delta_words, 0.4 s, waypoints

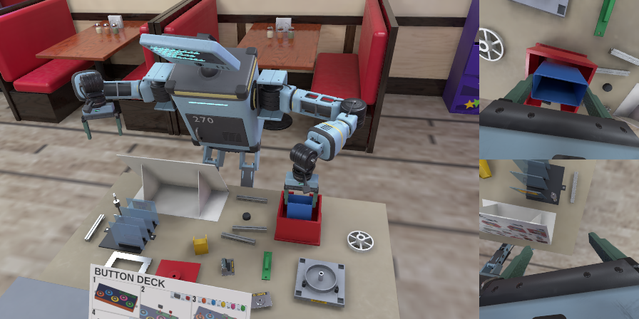R -574 728 1222, 3 98 -17, -99 0 -17, 110. L 181 905 976, 0 100 0, -98 0 21, 89. Base. Camera 1074, -3 58 81, 100 5 0

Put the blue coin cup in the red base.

R right 0 tipaway 0 L down 51 away 1 tipaway 0 close 10 B500500500
